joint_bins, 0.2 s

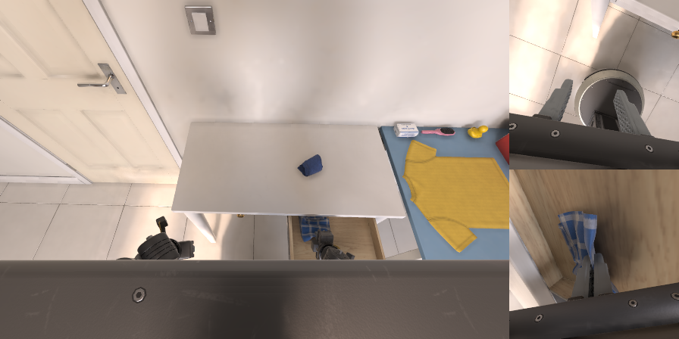R joints 10 30 -90 70 36 -36 -20, 342 -260 696, 61 -2 -79, -79 3 -61, 3. L joints -22 26 -26 122 -17 -82 59, 252 239 864, 20 5 -98, 13 -99 -3, 59. Torso joints 947. Base. Head 0 60. Camera 117 0 1626, 50 0 -87, 0 -100 0

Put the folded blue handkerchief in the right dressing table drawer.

129 129 131 130 118 125 131 0 128 128 128 128 128 128 128 137 128 128 128 128 128 128
